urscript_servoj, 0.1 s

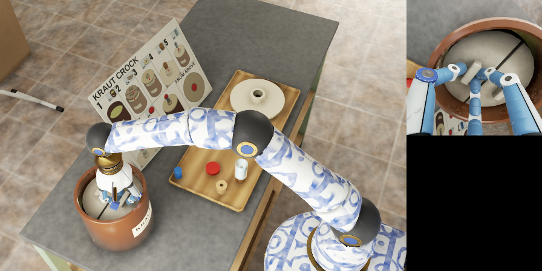R joints -5 44 14 66 -9 71 14, 618 130 1024, -1 1 -100, 100 8 -1, 15, tips 0 -22 146, 5 9 145, -11 8 143. Torso joints 570. Base. Camera 154 560 2068, 27 -54 -80, -90 -43 -2
servoj([-0.0862, 0.7696, 0.2480, 1.1577, -0.1645, 1.2413, 0.2434])
rq_move(229)
set_thumb([0.000, -0.022, 0.146])
set_index([0.005, 0.009, 0.145])
set_middle([-0.011, 0.008, 0.143])
set_torso([0.570])
set_base([0.000, 0.000, 0.0000])

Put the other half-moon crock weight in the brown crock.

rq_move(197)
set_thumb([0.000, -0.026, 0.147])
set_index([0.023, 0.014, 0.146])
set_middle([-0.018, 0.011, 0.146])
